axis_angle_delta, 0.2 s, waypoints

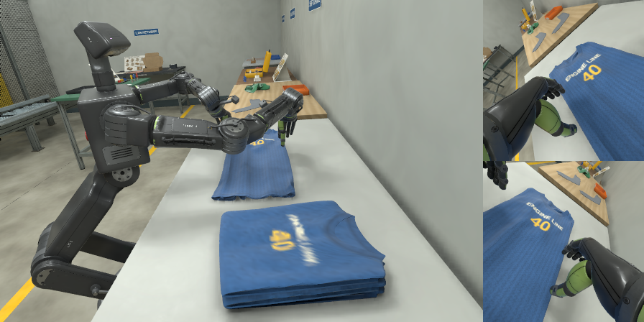R 635 -131 86, -6 5 -100, 49 87 1, 75, tips 15 2 125, 21 91 125, 4 91 125, -12 92 122, -27 90 109. L 458 31 105, 8 -1 -100, -63 -78 -4, 75, tips 15 -2 124, 21 -91 125, 4 -92 125, -13 -93 122, -27 -92 108. Base. Camera 34 -1072 503, 36 84 -41, 90 -43 -8

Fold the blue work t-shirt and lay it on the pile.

right position: 0.2 0.0 -0.7; rotation: -0.18 0.14 -0.97 1.2; gripper: 7.4; thumb: 0.0 0.1 0.0; index: 0.0 0.0 0.0; middle: 0.0 0.0 0.0; ring: 0.0 0.0 0.0; little: -0.1 0.4 -0.2
left position: -0.8 -2.1 -1.3; rotation: -0.25 0.07 0.97 4.1; gripper: 7.4; thumb: 0.0 0.0 0.0; index: 0.0 0.0 0.0; middle: 0.0 0.0 0.0; ring: 0.0 0.1 0.0; little: 0.0 -0.1 0.0
base: 0.0 -0.1 0.0
